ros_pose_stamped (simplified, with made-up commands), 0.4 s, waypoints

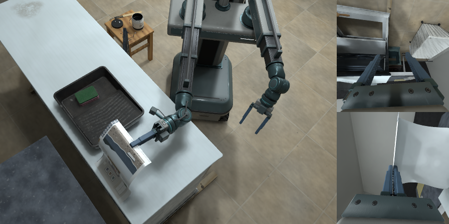R 923 -359 1048, 67 -69 27, 19 -19 -96, 2. L 673 144 789, 48 -30 -82, 52 85 -1, 74. Camera 1248 -258 1921, -47 1 -88, -9 99 6
right_pose: {position: {x: 0.9234, y: -0.3588, z: 1.0483}, orientation: {x: -0.226, y: 0.560, z: -0.737, w: 0.302}}
right_gripper: {position: 0.0016}
left_pose: {position: {x: 0.6725, y: 0.1439, z: 0.7886}, orientation: {x: 0.259, y: 0.919, z: -0.084, w: 0.286}}
left_gripper: {position: 0.0738}

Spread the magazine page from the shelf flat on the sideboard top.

right_pose: {position: {x: 0.8792, y: -0.3125, z: 0.9885}, orientation: {x: -0.262, y: 0.649, z: -0.660, w: 0.271}}
right_gripper: {position: 0.0007}
left_pose: {position: {x: 0.6726, y: 0.1438, z: 0.7885}, orientation: {x: 0.259, y: 0.918, z: -0.084, w: 0.287}}
